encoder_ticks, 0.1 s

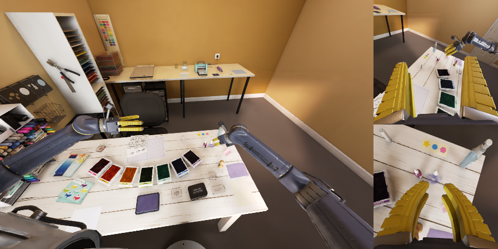R joints 48 24 -57 91 63 -80 -138, 703 -68 95, 47 32 -82, 55 -83 0, 32. L joints 3 69 -7 111 -60 40 -53, 549 363 313, 59 -78 -21, -70 -62 35, 110. Camera 103 18 734, 74 16 -65, 21 -98 0
2591,2324,1400,3085,2768,1140,479,32,2078,2833,1970,3314,1365,2505,1446,110

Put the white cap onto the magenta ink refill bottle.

2593,2316,1397,3071,2765,1140,479,30,2078,2833,1971,3314,1365,2506,1446,110
